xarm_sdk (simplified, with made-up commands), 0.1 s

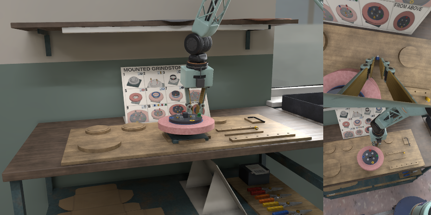R 715 310 41, 16 0 -99, -1 -100 0, 20. Base. Camera -510 732 381, 95 -21 -21, -23 -97 -3
arm.set_servo_cartesian([715.1, 310.0, 40.6, 180.0, -9.0, -0.8])
arm.set_gripper_position(96)
base.move(0.0, 0.0, 0.0)

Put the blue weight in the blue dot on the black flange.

arm.set_servo_cartesian([715.3, 310.1, 38.6, 180.1, -9.2, -0.8])
base.move(-0.1, 0.0, 0.0)
